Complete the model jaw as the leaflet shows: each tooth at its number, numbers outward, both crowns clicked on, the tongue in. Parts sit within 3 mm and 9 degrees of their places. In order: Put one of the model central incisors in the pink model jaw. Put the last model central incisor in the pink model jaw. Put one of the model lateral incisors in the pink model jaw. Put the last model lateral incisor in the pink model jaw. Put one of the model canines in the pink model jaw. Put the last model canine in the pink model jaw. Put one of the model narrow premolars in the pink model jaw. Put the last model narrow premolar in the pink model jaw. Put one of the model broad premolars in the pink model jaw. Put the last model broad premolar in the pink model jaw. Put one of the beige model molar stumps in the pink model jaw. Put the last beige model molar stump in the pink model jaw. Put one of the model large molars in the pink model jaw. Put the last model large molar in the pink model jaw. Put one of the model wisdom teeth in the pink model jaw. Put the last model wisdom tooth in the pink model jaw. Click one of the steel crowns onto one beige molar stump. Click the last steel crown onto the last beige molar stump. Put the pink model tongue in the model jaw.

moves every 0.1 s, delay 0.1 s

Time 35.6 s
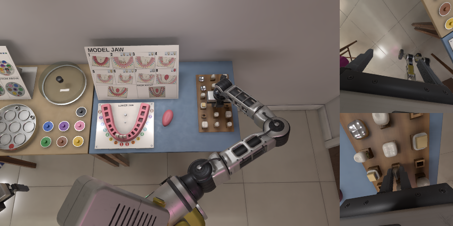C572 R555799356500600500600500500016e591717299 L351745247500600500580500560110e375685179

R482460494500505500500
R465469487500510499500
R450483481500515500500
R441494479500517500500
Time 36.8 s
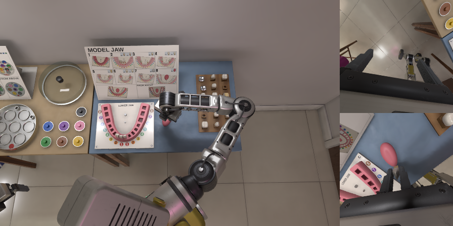C572 R492783333501600500581500442016e564733327 L351745247500600500580500560110e375686179

R437501477500519501500
R438501477500518500500
R440501478500517500500
R450503482500514501500
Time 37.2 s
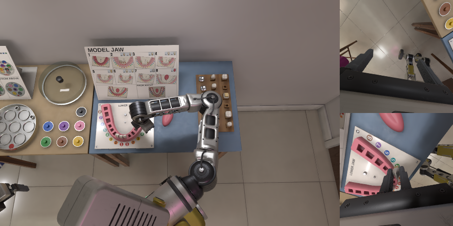C572 R465783324501600500562499421016e534740336 L351745247500600500580500560110e375685179

R463505486500511501500
R480506493500506501500
R493504498
hold
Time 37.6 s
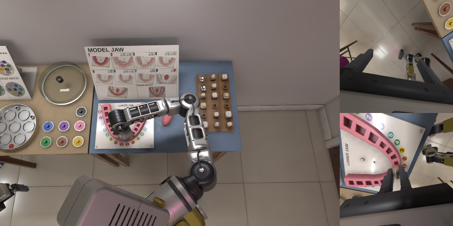C572 R448785318501600500548500412016e516743335 L351745247500600500580500560110e375685179

R500501499
hold
hold
R501507500500501500500
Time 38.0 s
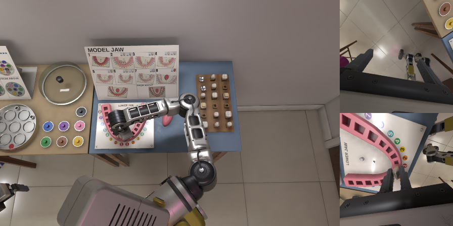C572 R448785318500600500548500412016e516743335 L351745247500600500580500560110e375686179

R501513500
R500516500
R500516501
R500515500
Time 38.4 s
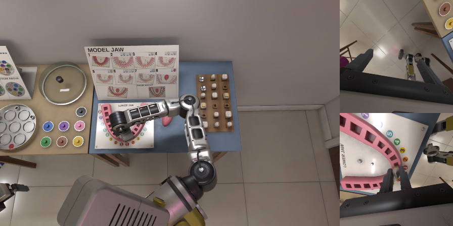C572 R448790318500600500547500412016e517745334 L351745247500600500580500560110e375686179

R500514500
R500513500
R500511500
R500506500
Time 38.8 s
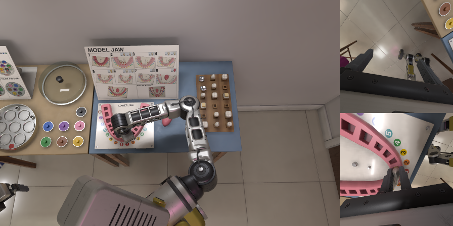C572 R448796318500600500547500412016e518748334 L351745247500600500580500560110e375686179

hold
hold
R500501500500500500510
R500501500500500500508
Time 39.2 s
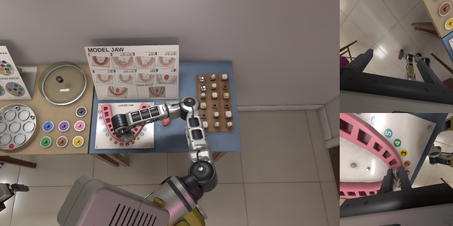C572 R448798318500600500547500412016e518748334 L351745247500600500580500560110e375686179

hold
hold
R500495500
R500487500
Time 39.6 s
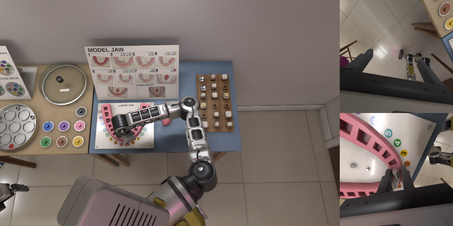C572 R448798318500600500547500412024e518748334 L351745247500600500580500560110e375686179

R503481500500499500500
R509478501500497500500
R522483503500494500513
R539492506500489500500
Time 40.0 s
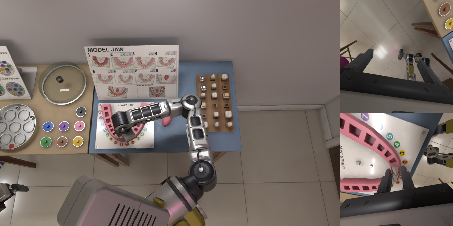C572 R451789318500600500550500413024e519745335 L351745247500600500580500560110e375686179

R553498507500485500500
R561500507500482500500
R564500507499481499500
R564501508499482499500
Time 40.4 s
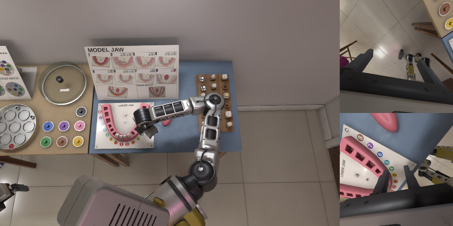C572 R474788321499600500569501428037e542742334 L351745247500600500580500560110e375686179

R564500508500482500500
R565500508500481500500
R565500508500481499500
R564500508500482499500
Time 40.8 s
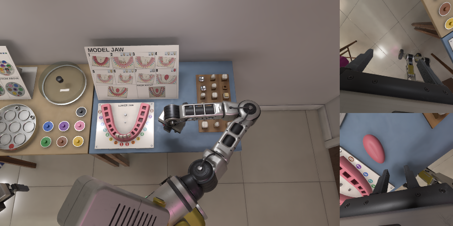C572 R503788324499600500587501450037e572732321 L351745247500600500580500560110e375686179

R564500508500482499500
R565500508500481499500
R565500508500481499500e525469445
R564500508500482500500e517475448
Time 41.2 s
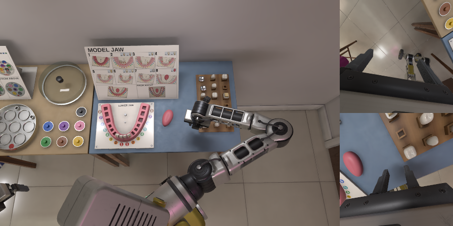C572 R531789327500600500597500476037e591715297 L351745247500600500580500560110e375686179

R556502507500484500500e509482461
R544505505500487499500e505489474
R528506504500491499500
R512505502
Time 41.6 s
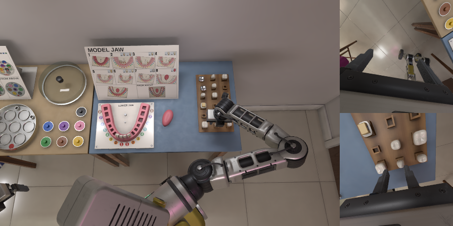C572 R553790329500600500600500497037e596707279 L351745247500600500580500560110e375685179

R503503500
R500502500500499500500
hold
hold
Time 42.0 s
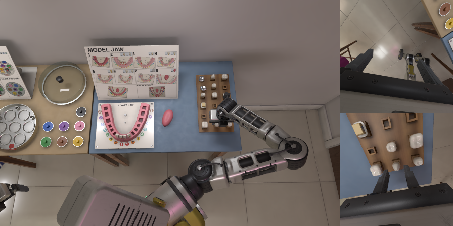C572 R555791330500600500600500500037e596706278 L351745247500600500580500560110e375685179

hold
R500510500
R500519500
R501521500
R500517500
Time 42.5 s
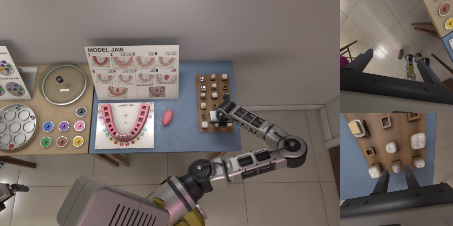C572 R555795330500600500600500500037e596707281 L351745247500600500580500560110e375685179

R500509500
hold
R500500500
R500500500500500500463
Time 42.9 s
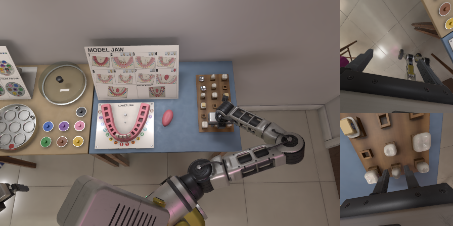C572 R555800330500600500600500500037e596708283 L351745247500600500580500560110e375685179

hold
hold
hold
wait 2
R500491500
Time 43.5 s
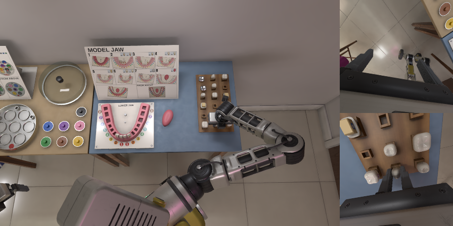C572 R555800330500600500600500500020e596708283 L351745247500600500580500560110e375685179

R499481500500501500500
R492468499500504500500e502498489
R482461498500510500500e502501492
R465469497500519500500
